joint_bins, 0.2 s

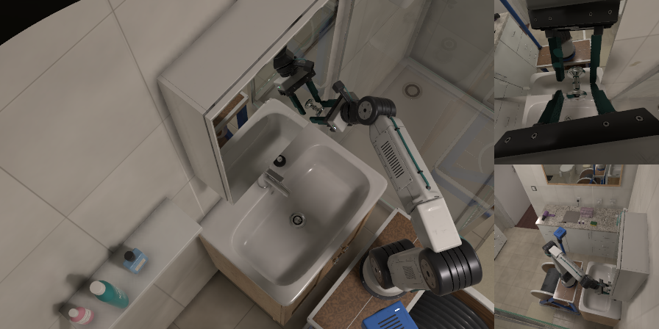R joints 31 -18 116 35 51 -54, 677 -183 1268, 69 10 -71, 14 -99 0, 51. Camera 298 462 2695, 28 -25 -93, -75 -66 -5

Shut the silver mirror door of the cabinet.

130 126 127 128 131 128 119
